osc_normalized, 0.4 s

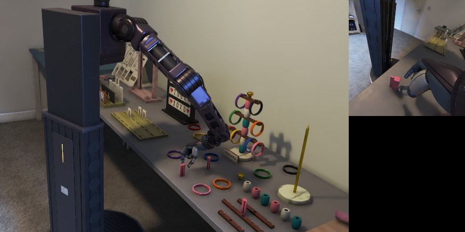R 143 -411 38, -41 8 -91, 19 98 1, 12, tips 12 22 104, 13 57 106, 5 37 62, -9 34 55, -18 33 50. Base. Camera -969 -1150 738, 76 55 -35, 61 -79 6

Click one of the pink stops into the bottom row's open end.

[-0.061, 0.003, -0.097, -0.005, 0.008, 0.012, 0.70, 0.000, 0.000, 0.000, 0.000, 0.000, 0.000, 0.000, 0.000, 0.000, 0.000, 0.000, 0.000, 0.000, 0.000, 0.000, 0.000, 0.000, 0.000]
